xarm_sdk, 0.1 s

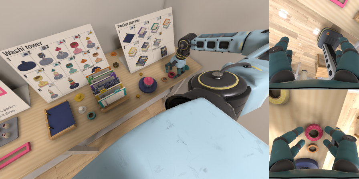R 283 -528 33, 0 1 -100, -100 3 0, 47, tips 18 -32 131, 19 32 131, -19 32 131, -19 -32 131. L 267 432 249, -1 0 -100, 34 -94 -1, 112, tips 19 66 131, 19 -66 131, -19 -66 131, -19 66 131. Base. Head -40 59. Camera 103 -44 556, 40 -33 -85, -64 -77 0
right.set_servo_cartesian([283.2, -528.2, 33.0, 179.7, 0.3, -92.0])
right.set_gripper_position(359)
right.move_thumb(18.3, -31.7, 131.1)
right.move_index(18.6, 31.7, 131.3)
right.move_middle(-18.6, 31.7, 130.7)
right.move_ring(-18.6, -31.6, 130.9)
left.set_servo_cartesian([266.7, 432.2, 248.6, -179.6, 0.2, 20.0])
left.set_gripper_position(850)
left.move_thumb(18.6, 66.1, 131.0)
left.move_index(18.6, -66.1, 131.0)
left.move_middle(-18.6, -66.1, 131.0)
left.move_ring(-18.6, 66.1, 131.0)
base.move(0.0, 0.0, 0.0)
head.move(-40.0, 58.7)

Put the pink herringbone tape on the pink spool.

right.set_servo_cartesian([284.0, -528.4, 21.5, 180.1, 0.0, -92.0])
right.set_gripper_position(347)
right.move_thumb(18.3, -28.8, 131.2)
right.move_index(18.6, 28.9, 131.3)
right.move_middle(-18.6, 28.9, 130.7)
right.move_ring(-18.6, -28.8, 130.9)
left.set_servo_cartesian([266.7, 432.0, 248.6, -179.6, 0.2, 20.0])
base.move(-0.1, -0.2, 0.0)
